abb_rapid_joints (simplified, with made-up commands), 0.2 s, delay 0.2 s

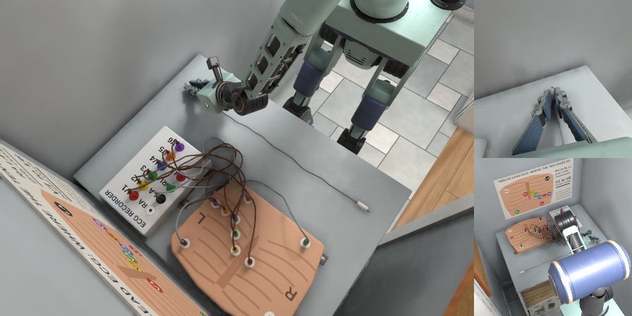R joints -2 55 -17 108 -74 43 -25, 457 -319 21, -6 -81 -58, -100 8 -1, 11. Torso joints 395. Base. Camera 800 171 828, -28 -28 -92, -61 79 -5
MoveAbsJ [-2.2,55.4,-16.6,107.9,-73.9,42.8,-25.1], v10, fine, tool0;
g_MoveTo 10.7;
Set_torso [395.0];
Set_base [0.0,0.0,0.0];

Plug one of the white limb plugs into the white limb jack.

MoveAbsJ [-1.8,53.5,-16.3,108.1,-72.9,43.0,-26.9], v60, fine, tool0;
g_MoveTo 0.0;
Set_base [0.1,0.1,0.0];
